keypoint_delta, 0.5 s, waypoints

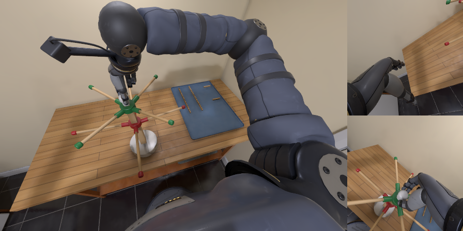R -165 259 286, -10 99 -11, -51 4 86, 27, tips 16 23 126, 21 67 126, 4 65 126, -10 40 66, -22 39 60. L -519 271 48, 0 100 0, 42 0 -91, 96, tips 15 12 123, 21 -106 124, 4 -106 125, -13 -107 122, -28 -104 102. Base. Camera 627, 0 78 62, 100 0 0

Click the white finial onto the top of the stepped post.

R500485500511500483491502516t500492499i501511499m501512499r500500500l501500499 L500500500 B500500500
